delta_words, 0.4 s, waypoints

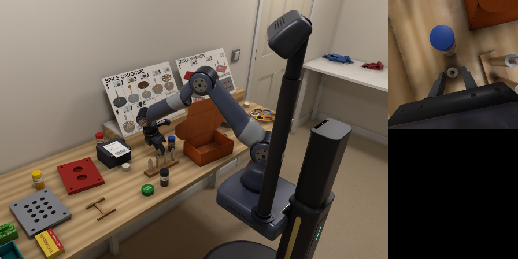R -127 873 1282, 26 93 24, 68 0 -74, 40. Base. Camera 902, 2 50 86, 100 -5 0

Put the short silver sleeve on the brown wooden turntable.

R down 6 tipaway 0 B500500500
